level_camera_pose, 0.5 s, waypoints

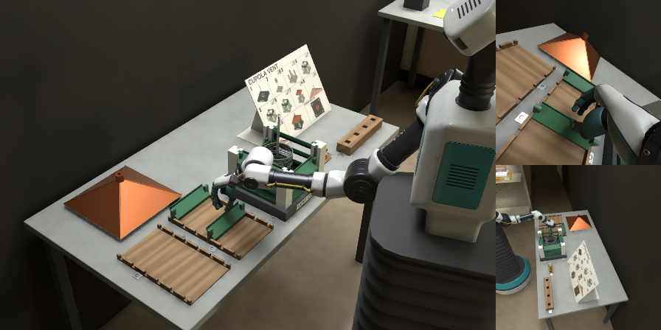R -69 1143 1367, -8 99 -12, -83 0 56, 14, tips 15 32 124, 24 62 125, 6 62 125, -10 40 66, -21 39 59. Base. Camera 1222, 0 58 81, 100 -1 0
R483786592492599488417500556014t500500500i500500500m500500500r500500500l500500500 B500500500

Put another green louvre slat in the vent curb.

R482793592492599489418500557014l500501499
